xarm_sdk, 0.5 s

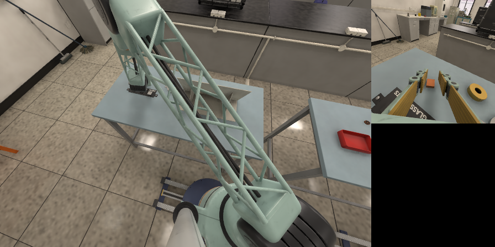R 764 767 884, 75 38 -54, 46 -89 1, 39. Base. Camera 43 228 1629, 46 13 -88, 27 -96 0
arm.set_servo_cartesian([763.6, 766.8, 883.6, 178.5, -57.0, 28.6])
arm.set_gripper_position(189)
base.move(0.0, 0.0, 0.0)

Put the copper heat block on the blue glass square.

arm.set_servo_cartesian([763.2, 770.4, 874.9, 179.6, -56.9, 29.0])
